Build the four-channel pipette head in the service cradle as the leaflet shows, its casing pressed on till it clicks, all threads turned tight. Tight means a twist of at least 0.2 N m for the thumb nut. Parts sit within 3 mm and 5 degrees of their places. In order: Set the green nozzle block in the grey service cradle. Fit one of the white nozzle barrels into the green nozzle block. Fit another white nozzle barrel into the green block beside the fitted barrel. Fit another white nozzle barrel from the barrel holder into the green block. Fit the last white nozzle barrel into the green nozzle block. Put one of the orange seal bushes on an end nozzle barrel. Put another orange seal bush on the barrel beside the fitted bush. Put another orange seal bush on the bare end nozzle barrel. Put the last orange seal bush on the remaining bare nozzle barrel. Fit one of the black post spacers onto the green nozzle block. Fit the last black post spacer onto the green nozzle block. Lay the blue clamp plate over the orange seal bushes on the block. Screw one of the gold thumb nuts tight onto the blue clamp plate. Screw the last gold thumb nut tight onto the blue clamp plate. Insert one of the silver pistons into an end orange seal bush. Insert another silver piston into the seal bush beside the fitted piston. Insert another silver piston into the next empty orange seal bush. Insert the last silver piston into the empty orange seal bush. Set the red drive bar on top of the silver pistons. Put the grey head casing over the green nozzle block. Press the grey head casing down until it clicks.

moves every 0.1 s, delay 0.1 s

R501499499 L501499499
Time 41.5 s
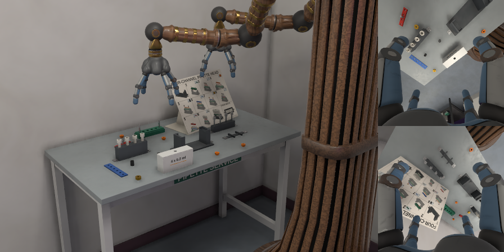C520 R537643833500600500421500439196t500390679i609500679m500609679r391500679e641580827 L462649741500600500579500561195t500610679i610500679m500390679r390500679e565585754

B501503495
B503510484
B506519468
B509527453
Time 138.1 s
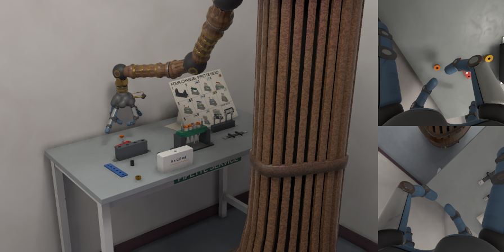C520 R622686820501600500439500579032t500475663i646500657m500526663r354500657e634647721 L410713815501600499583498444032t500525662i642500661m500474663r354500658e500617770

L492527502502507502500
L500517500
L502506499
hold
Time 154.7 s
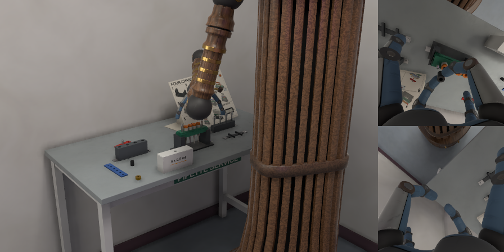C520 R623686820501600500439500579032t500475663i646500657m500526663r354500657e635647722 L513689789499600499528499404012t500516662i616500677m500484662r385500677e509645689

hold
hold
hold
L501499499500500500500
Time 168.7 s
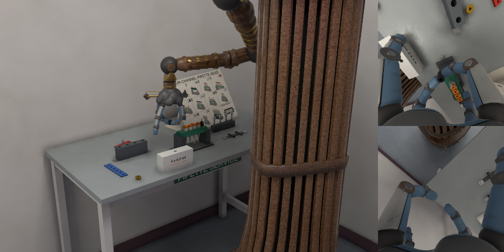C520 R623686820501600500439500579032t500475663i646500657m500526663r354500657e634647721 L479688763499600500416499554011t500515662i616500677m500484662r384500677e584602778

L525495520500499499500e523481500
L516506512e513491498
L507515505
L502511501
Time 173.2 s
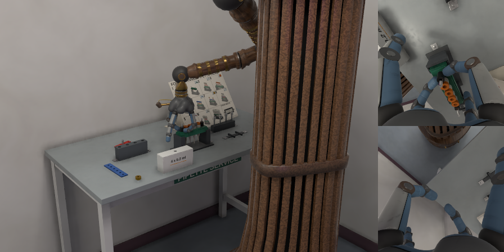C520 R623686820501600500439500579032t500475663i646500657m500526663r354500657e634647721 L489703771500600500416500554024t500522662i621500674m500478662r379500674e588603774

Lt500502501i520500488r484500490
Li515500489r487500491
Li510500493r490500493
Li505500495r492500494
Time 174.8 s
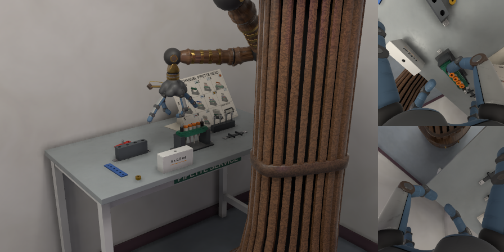C520 R623686820500600500439500579032t500475663i646500657m500526663r354500657e634647721 L475682761500600500440500580044t500532663i645500657m500468663r354500657e578612772

L458518468500530500500e458546468
L459519468501529500500e458543463
L460520468501529500500e459539459
L460520469501529501500e460535456
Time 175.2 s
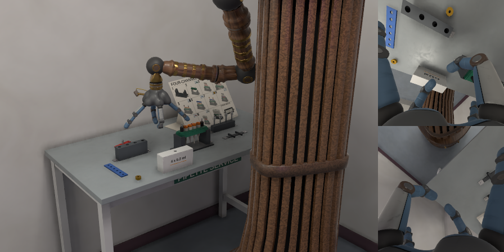C520 R623686820501600500439500579032t500475663i646500657m500526663r354500657e634647721 L456690748500600500481500598044t500532663i645500657m500468663r354500657e559631756

L460520469501529501500e461531453
L460519469501529501500e460528450
L461519469501529501500e461524447
L464517472501526501500e465518448
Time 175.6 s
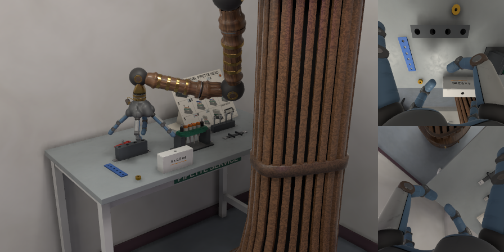C520 R622686820501600500439500579032t500475663i646500657m500526663r354500657e635648721 L439699735500600499526500597044t500532663i645500657m500468663r354500657e541644734

L468515475501523501500e469513448
L473512479501520501500e472509447
L479510484501515501500e478506451
L484508488502512501500e481503449
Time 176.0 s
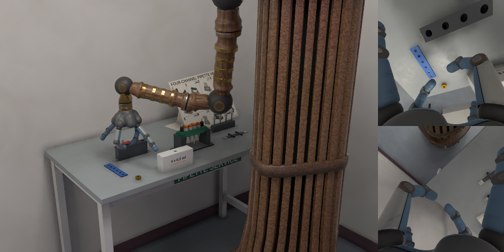C520 R622686820501600500439500579032t500475663i646500657m500526663r354500657e635647722 L427705726501600499553501585044t500532663i645500657m500468663r354500657e528648710

L486507489502511501500e481500447
L487507488501510501500
L482507490501512501500
L479516486501513501500e476494464
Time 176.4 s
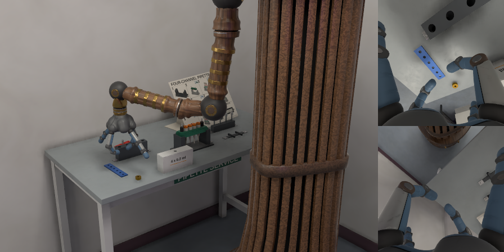C520 R623686820501600500439500579032t500475663i646500657m500526663r354500657e635647722 L421708721500600499567501575044t500532663i645500657m500468663r354500657e519647690

L480529484502514501500e479493473
L486532489502511501500e485495483
L494528494501505501500e493498494
L500517499
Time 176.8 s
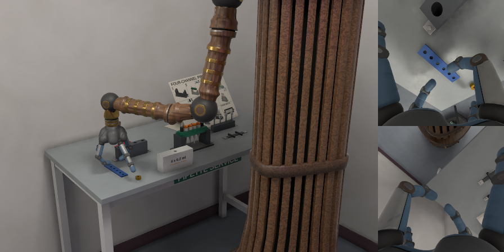C520 R622686820501600500439500579032t500475663i646500657m500526663r354500657e635647722 L414721716500600500577500563044t500532663i645500657m500468663r354500657e512645682

hold
hold
hold
hold
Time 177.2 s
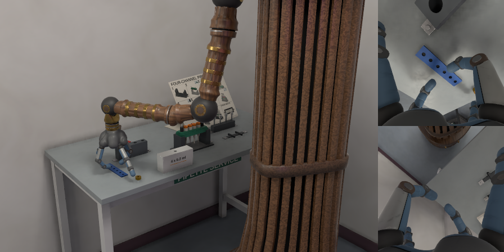C520 R623686820501600500439500579032t500475663i646500657m500526663r354500657e635647722 L414723717500600500577500564044t500532663i645500657m500468663r354500657e513645682

hold
hold
L502499500
hold
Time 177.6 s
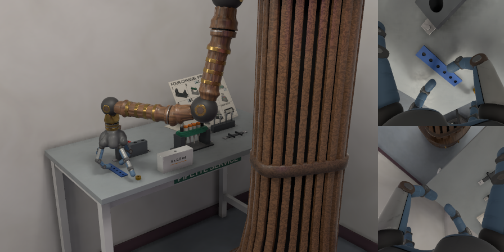C520 R622686820501600500439500579032t500475663i646500657m500526663r354500657e635647722 L414723717500600500577500564044t500532663i645500657m500468663r354500657e513645683

L502499500
hold
hold
L501505500
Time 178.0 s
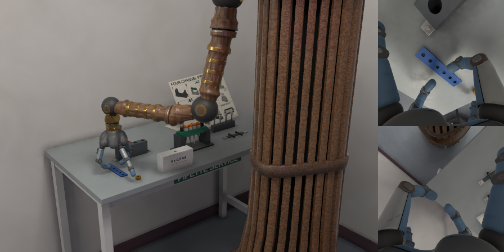C520 R622686820501600500439500579032t500475663i646500657m500526663r354500657e635647722 L414723717500600500577500564044t500532663i645500657m500468663r354500657e513645683

L501511500
L501513500
L501511500500500500500
L502506500
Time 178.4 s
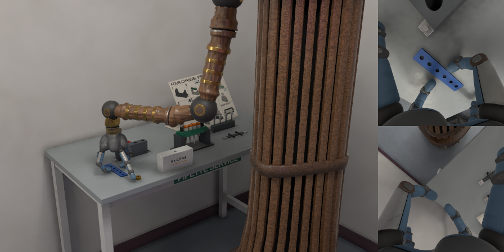C520 R622686820501600500439500579032t500475663i646500657m500526663r354500657e635647722 L414728717500600500577500564044t500532663i645500657m500468663r354500657e512645682

hold
hold
Lt500495500m500504500
hold
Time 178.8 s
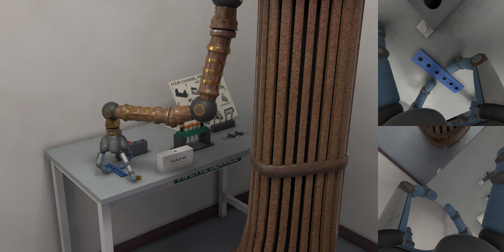C520 R622686820501600500439500579032t500475663i646500657m500526663r354500657e635647722 L414729717500600500577500564042t500530662i645500657m500469662r354500657e512645683

Lm500504501
Lt500496501m500504501
L501499499t500496501m500504501
Lt500496500m500505500
